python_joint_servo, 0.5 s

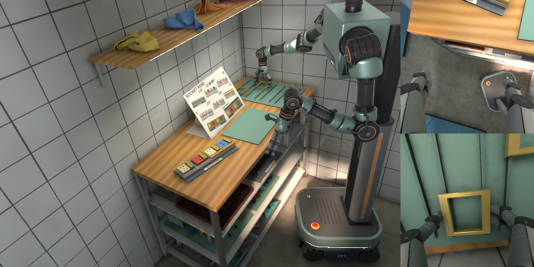R joints 15 48 47 48 -75 3, 401 -652 28, 1 0 -100, 82 -57 0, 82, tips 0 -51 146, 12 47 147, -12 48 146. L joints -12 5 135 5 -105 72, 384 247 168, 29 0 -96, -35 -93 -11, 126, tips 0 75 145, 12 -74 147, -12 -74 147. Torso joints 837. Base. Camera 462 1349 1011, 19 -81 -56, -98 -12 -15
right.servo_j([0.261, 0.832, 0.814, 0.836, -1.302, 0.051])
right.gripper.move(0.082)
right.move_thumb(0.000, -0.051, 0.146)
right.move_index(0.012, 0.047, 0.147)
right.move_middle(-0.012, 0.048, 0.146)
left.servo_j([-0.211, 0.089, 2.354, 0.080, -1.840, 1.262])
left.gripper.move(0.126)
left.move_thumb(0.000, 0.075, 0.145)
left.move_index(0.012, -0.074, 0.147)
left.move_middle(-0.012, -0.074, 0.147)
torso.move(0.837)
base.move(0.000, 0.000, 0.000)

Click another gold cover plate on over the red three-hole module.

right.servo_j([0.189, 0.880, 0.951, 0.891, -1.353, 0.155])
right.gripper.move(0.065)
right.move_thumb(0.000, -0.020, 0.141)
right.move_index(0.012, 0.024, 0.144)
right.move_middle(-0.012, 0.023, 0.144)
left.servo_j([-0.212, 0.090, 2.355, 0.081, -1.840, 1.263])
